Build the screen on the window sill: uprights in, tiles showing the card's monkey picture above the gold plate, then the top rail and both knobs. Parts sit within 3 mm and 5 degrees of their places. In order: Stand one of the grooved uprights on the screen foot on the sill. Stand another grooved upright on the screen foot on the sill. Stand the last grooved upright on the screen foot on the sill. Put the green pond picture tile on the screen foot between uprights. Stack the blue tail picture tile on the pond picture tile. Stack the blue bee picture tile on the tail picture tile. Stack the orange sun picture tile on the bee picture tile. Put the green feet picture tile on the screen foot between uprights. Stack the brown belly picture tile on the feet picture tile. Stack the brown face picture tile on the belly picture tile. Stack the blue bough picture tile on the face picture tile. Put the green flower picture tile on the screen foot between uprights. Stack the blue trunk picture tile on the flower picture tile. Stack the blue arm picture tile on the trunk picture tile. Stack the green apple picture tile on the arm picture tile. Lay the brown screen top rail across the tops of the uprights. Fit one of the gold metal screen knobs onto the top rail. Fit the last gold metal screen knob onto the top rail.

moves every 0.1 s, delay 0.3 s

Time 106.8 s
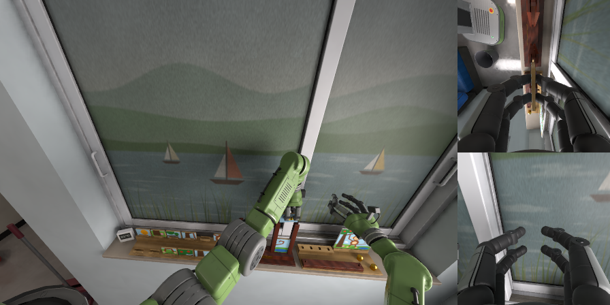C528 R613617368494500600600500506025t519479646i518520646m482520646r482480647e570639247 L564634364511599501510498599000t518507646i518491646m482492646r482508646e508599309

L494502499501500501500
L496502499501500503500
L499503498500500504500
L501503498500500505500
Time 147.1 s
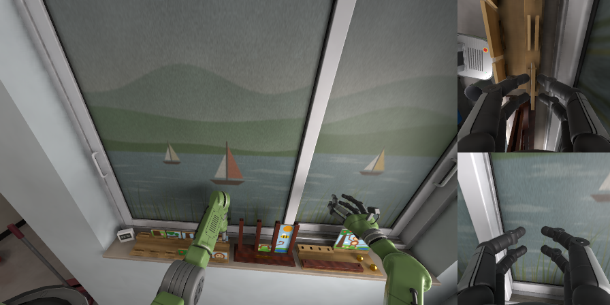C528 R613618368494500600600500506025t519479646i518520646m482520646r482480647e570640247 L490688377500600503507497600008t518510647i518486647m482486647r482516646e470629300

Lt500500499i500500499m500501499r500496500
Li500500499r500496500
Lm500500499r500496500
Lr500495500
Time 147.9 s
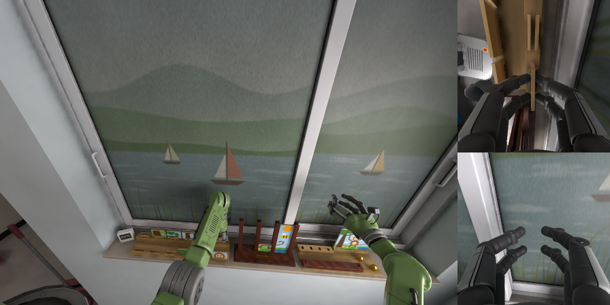C528 R613618368494500600600500506025t519479646i518520646m482520646r482480647e570640247 L490688377500600504508496600004t519508647i518488647m482489647r482508647e470628300

L499461497
L499455495m500530482
L499451490501500501500
L499450485502500500500
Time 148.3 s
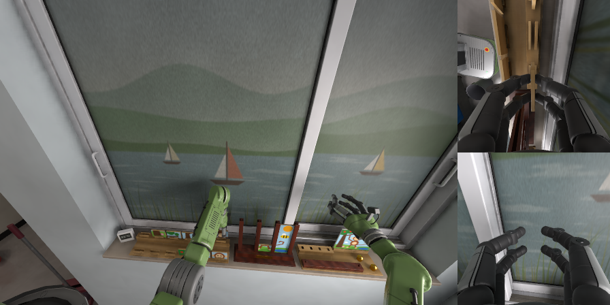C528 R613618368494500600600500506025t519479646i518520646m482520646r482480647e570640247 L490676377501600504507496600000t519506646i518490646m482491646r482507646e470624300

L498449481503500500500
L498449479503500500500
L503452479503500500500
L510459481
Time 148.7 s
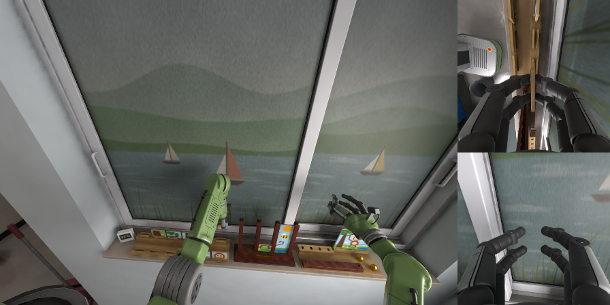C528 R613618368494500600600500506025t519479646i518520646m482520646r482480647e570640247 L490655372501600508507492599000t519506646i518490646m482491646r482507646e469617296

L522470485499500499500
L534479489498500498500
L545489493497500497500
L552495495497501496500
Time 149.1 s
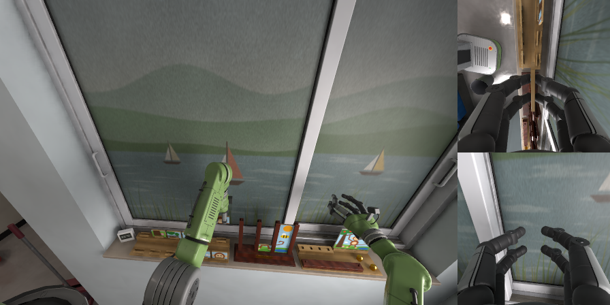C528 R613617368494500600600500506025t519479646i518520646m482520646r482480647e570640248 L495638365501599511507489599000t519506646i518490646m482491646r482507646e471608292

Re500501501 L554497495496501496500e524490512
L554497495496500496500
L552498496497500496500
L550498496498500497500
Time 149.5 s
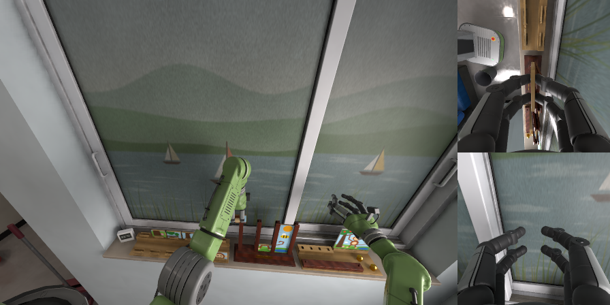C528 R613618368495500600600500505025t519479646i518520646m482520646r482480647e570641247 L515635362506600506508494600000t519506646i518490646m482491646r482507646e479603295

L543498497499500497500
L534499498
L522500499
L512499500500500499500
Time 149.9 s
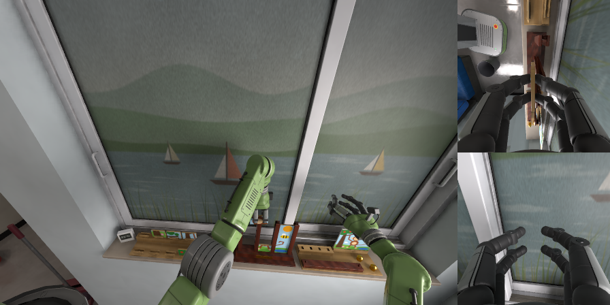C528 R613618368495500600600500505025t519479646i518520646m482520646r482480647e570641247 L536635361509600502507498600000t519506646i518490646m482491646r482507646e490601301

L504499500
hold
hold
hold
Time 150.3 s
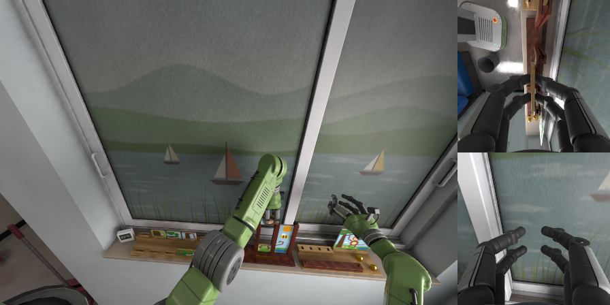C528 R613618368494500600600500506025t519479646i518520646m482520646r482480647e570641247 L543635361510600501507498600000t519506646i518490646m482491646r482507646e494600302

hold
hold
hold
hold
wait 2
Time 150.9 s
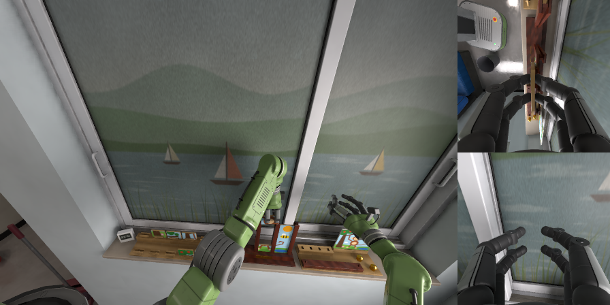C528 R613618368494500600600500506025t519479646i518520646m482520646r482480647e570641247 L543635361510599501507498600000t519506646i518490646m482491646r482507646e494601302

hold
L498499499
L497499499
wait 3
R498497499 L499497499
L499497501
L499498503500501499500
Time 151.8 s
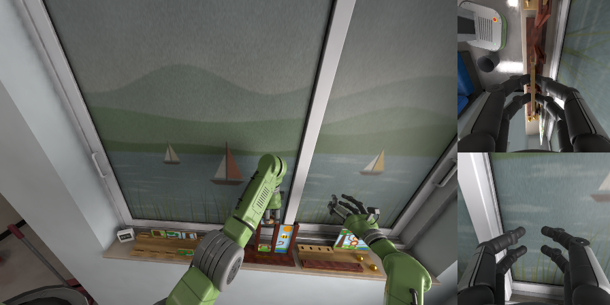C528 R613618368494500600600500506025t519479646i518520646m482520646r482480647e570641247 L543635361510599501507498600000t519506646i518490646m482491646r482507646e494601302

R499499499 L499500505e500493505
L499500505499501499500
L499499505499501499500
L499499504t500481490i500529483m500530481r500471482
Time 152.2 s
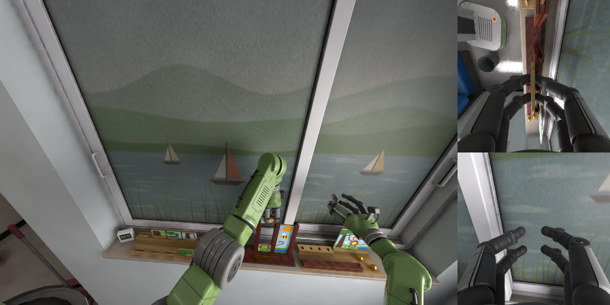C528 R613617368494500600600500506025t519479646i518520646m482520646r482480647e570641248 L543634363511599501508498600000t519506646i518490646m482491646r482507646e494599304

L499501503500501500500
L499502501
L498504499
L496503499
